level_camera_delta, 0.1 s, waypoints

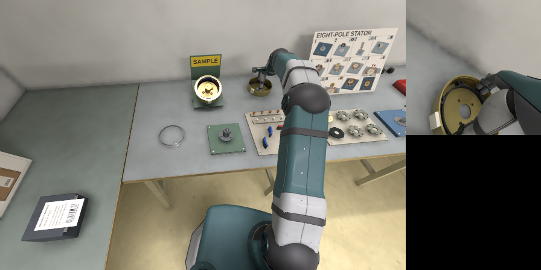R 312 577 734, -1 100 -7, 17 7 98, 90, tips 16 7 127, 21 112 118, 5 110 119. Base. Head 14 55. Camera 1409, 0 82 57, 100 0 0

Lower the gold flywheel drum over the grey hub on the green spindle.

R496505493492500502506t507443466i501522485m496540476 B500500500 E496499
